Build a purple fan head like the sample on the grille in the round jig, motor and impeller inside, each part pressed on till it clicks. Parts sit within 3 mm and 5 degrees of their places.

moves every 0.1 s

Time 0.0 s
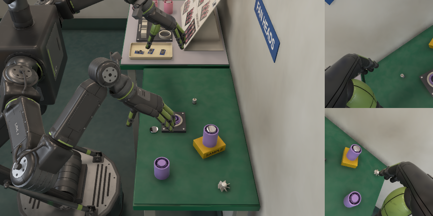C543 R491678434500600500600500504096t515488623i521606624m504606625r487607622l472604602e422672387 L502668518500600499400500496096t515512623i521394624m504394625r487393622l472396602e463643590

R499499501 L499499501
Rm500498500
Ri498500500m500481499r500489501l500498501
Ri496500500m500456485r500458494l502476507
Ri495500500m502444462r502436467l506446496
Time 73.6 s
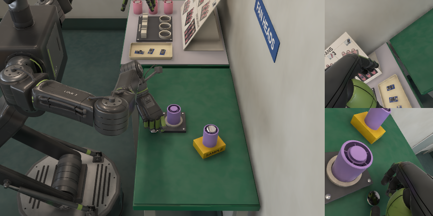C543 R491731480499600500559500419028t516517606i516576607m506544574r490540566l479539559e465665428 L474668585500600499400500496096t515512623i521394624m504394625r487393622l472396602e416655644

R498505499500513500500
R498511499500507500500e503499507
R499514499e503496508
R499513499e503492508
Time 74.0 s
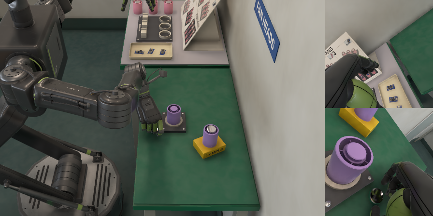C543 R491736480500600500548500412028t516517606i516576607m506544574r490540566l479539559e467663432 L474668585500600499400500496096t515512623i521394624m504394625r487393622l472396602e416654644

R499508499
hold
hold
hold
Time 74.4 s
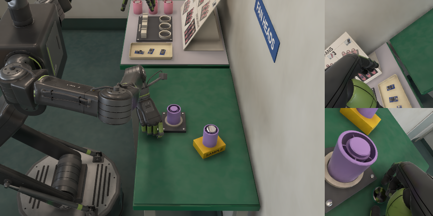C543 R491738480500600500548500412028t516517606i516576607m506544574r490540566l479539559e467662433 L474668586500600499400500496096t515512623i521394624m504394625r487393622l472396602e415654644

Rt501505500i501496501
hold
Ri501495501
Rt500502500i500495500
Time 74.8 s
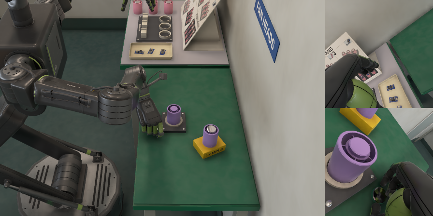C543 R491738480500600500548500412021t517522606i517573607m506544574r490540566l479539559e467662433 L474668585500600499400500496096t515512623i521394624m504394625r487393622l472396602e416654644

Rt500501500i500495500
Rt500501500i500495500
Rt500496500i501496501
Ri500496501
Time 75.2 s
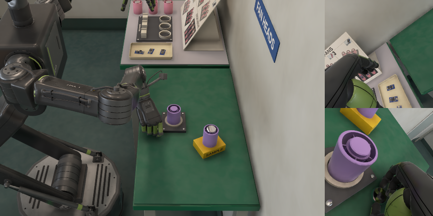C543 R491738480500600500548500412019t517521606i517567607m506544574r490540566l479539559e467662433 L474668585500600499400500496096t515512623i521394624m504394625r487393622l472396602e416654644

Ri500496501
Ri500495500
Ri501495500
Ri501495500
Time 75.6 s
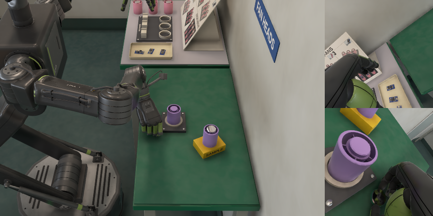C543 R491738480500600500548500412020t517519607i518563607m506544574r490540566l479539559e467662433 L474668585500600499400500496096t515512623i521394624m504394625r487393622l472396602e415654644

Ri500500501
Rt500503499i500499499r500500499
Rt500505499i500498499m500500497r500500497l500500497
hold
Ri500496499m500500497r500500497l501500497
